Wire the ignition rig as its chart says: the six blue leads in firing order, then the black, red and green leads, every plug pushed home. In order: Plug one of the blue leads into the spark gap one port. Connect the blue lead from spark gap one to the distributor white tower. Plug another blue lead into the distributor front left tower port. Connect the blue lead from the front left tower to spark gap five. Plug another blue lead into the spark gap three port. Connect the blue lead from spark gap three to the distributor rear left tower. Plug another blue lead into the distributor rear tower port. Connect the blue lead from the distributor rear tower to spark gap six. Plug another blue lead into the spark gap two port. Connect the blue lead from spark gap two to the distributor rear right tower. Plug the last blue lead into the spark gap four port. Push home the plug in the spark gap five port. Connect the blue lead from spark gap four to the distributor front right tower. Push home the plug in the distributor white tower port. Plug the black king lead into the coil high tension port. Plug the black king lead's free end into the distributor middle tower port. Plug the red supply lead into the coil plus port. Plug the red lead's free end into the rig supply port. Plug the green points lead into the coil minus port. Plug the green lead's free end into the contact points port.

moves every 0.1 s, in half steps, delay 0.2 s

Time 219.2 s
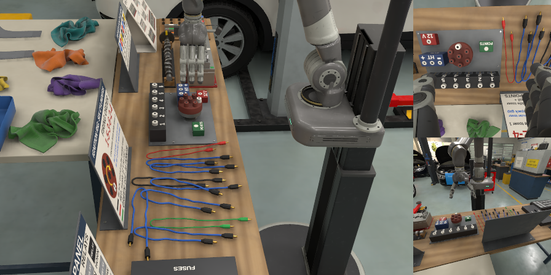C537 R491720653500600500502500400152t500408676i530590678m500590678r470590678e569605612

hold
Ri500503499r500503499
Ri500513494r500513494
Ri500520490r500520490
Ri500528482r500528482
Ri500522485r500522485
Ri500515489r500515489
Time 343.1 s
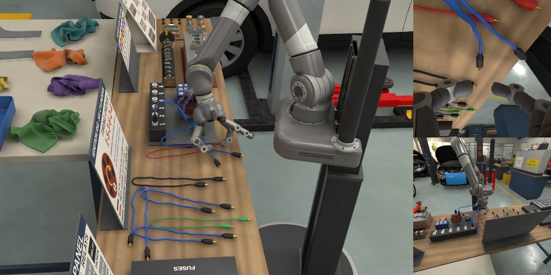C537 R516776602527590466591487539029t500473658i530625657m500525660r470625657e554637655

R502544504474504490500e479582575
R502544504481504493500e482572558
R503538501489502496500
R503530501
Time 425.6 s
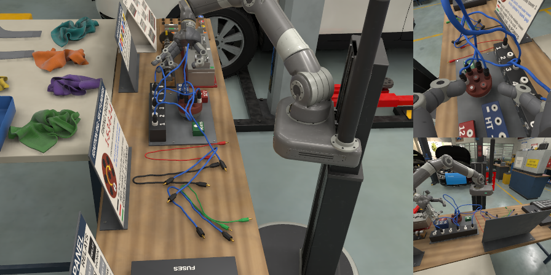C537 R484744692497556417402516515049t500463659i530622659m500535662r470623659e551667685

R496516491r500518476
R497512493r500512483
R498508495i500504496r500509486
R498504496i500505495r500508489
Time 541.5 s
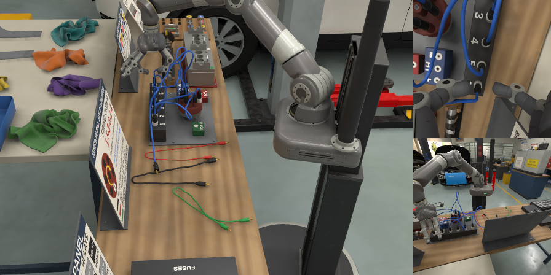C537 R450753699503599486402500478032t500471658i530622659m500526660r470624657e534660665

R492426497504514498500
R492448497504510498500
R495472498502506499500
hold
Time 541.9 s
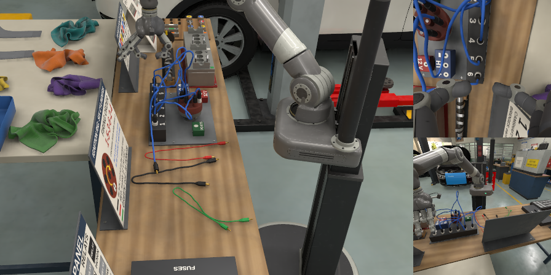C537 R449737699501599489401500488032t500471658i530622659m500526660r470624657e535655661

hold
hold
R500500500
R500496496500504500500
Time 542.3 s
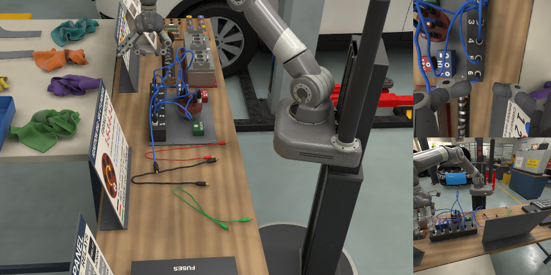C537 R448734699501599489400500490032t500471658i530622659m500526660r470624657e534655660

R500490489500508500500
R499480478500516500500
R499470468503526501500
R499460459504532500500
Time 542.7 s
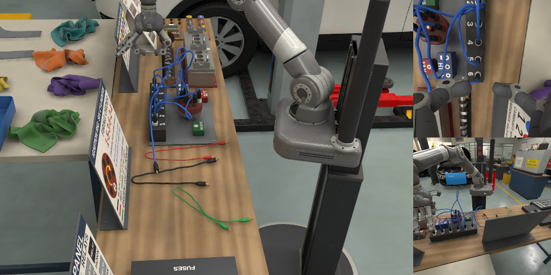C537 R448733697501599489400500495032t500471658i530622659m500526660r470624657e535654660

R500456452504534498500
R498456452502536499500
R497456453502538499500
R498456452504538498500
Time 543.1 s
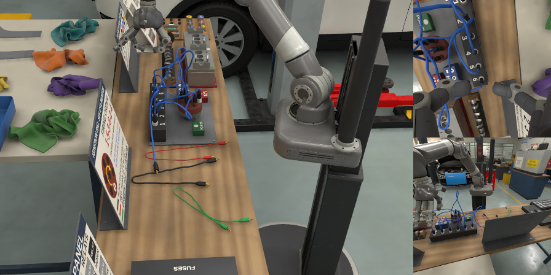C537 R448724688498600492402500520032t500471658i530622659m500526660r470624657e538647653

R498456451504536498500
R498458451502536499500
R499458454502536499500
R501464453501536497500
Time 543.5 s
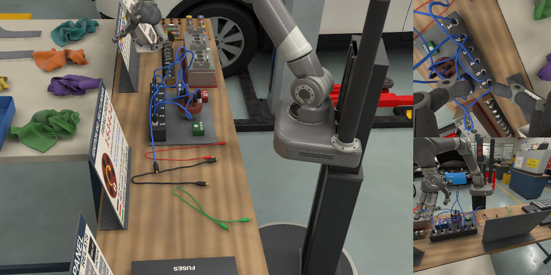C537 R448715678497600495412500547032t500471658i530622659m500526660r470624657e541640644

R504474450501536497500e511484475
R507486451501536497500e514482476
R509492452501536497500e515482474
R511496451501536497500
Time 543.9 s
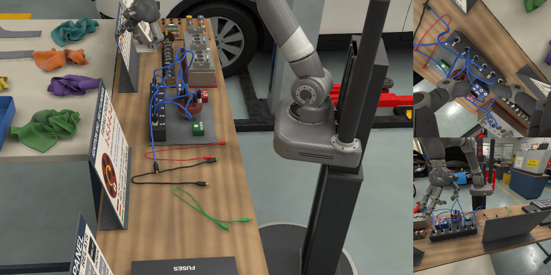C537 R448708667497600497429500570032t500471658i530622659m500526660r470624657e543636638

R510496449501536497500
R510496449501536497500
R509496452501536497500
R509498452501536497500
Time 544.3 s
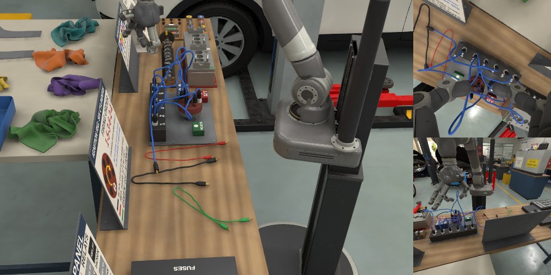C537 R450707656498600499451500587032t500471658i530622659m500526660r470624657e546632632

R511496451501536497500
R511496451501536497500
R511496451501536497500
R511498451498536496500
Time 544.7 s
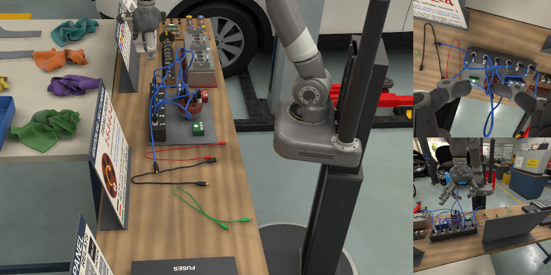C537 R453706646500600500478500597032t500471658i530622659m500526660r470624657e549629626

R509498452498536496500
R509502452501538497500
R511510451501538497500
R508520450499536498500
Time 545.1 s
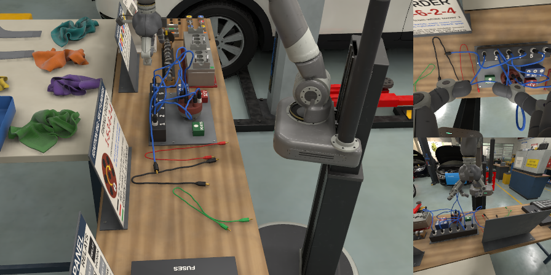C537 R455706635502600500506500600032t500471658i530622659m500526660r470624657e551628622

R508530450500536500500
R508536450502536499500
R510538449502536499500
R508540450502536499500
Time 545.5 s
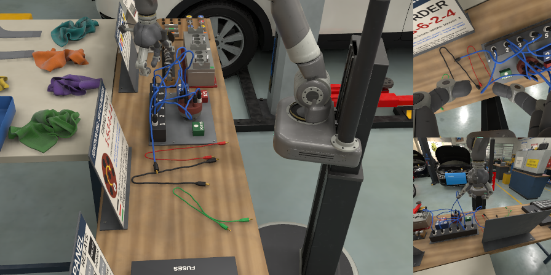C537 R457711624503600500534499594032t500471658i530622659m500526660r470624657e553627617

R508540450502536499500
R508540448502536499500
R508538448502536499500
R508538450502538499500
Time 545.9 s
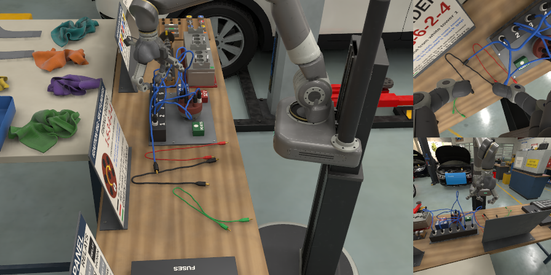C537 R459720613504600501559497580032t500471658i530622659m500526660r470624657e552627614

R509538452502538499500
R507544453498536496500
R505548456496532495500
R502556466492530493500
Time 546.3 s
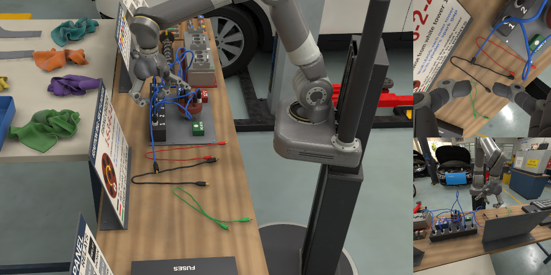C537 R461729602505600501580495560032t500471658i530622659m500526660r470624657e551627609

R502564475484528489500
R500572480479526487500e452528519
R497576484476524486500
R497576488475524487500
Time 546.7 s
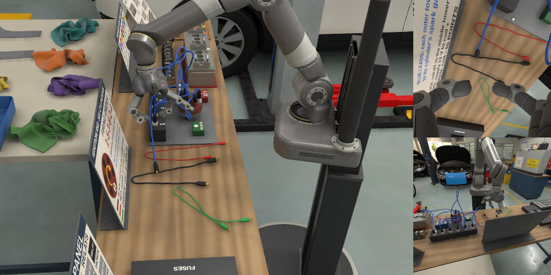C537 R462742594512599491591493541032t500471658i530622659m500526660r470624657e544631608

R499576487475524489500
R500574489479520492500
R499570492485514496500
R498556496490508498500
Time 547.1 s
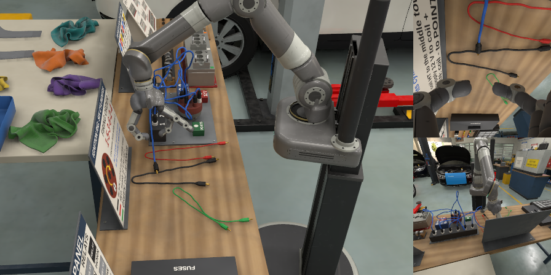C537 R462759590518594472596489525032t500471658i530622659m500526660r470624657e533639613

R500538500
R501520502
hold
hold
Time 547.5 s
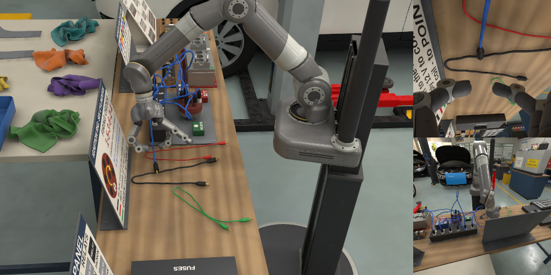C537 R461770589519592465597488521032t500471658i530622659m500526660r470624657e526645615

R500500500
hold
R501508502t500501500i500502498m500499500
R502520504501498502500t500504498i500500499m500495498r500496503
R501536506500498504500t500501499i500502498m500498499r500500501
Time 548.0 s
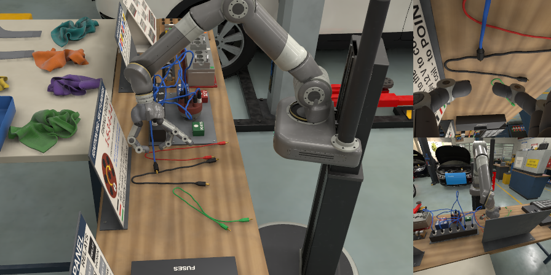C537 R461770589518592465597489521032t500471658i530622659m500526660r470624657e526645615

R502552510501498506500t500504498i500501499m500495498r500496503
R501558513502498505500t500500501i500505495m500500501r500502499
R500554511502498505500t500502499i500502498m500496499r500497503
R501546506t500499501i500505496m500502502r500503498e485518511
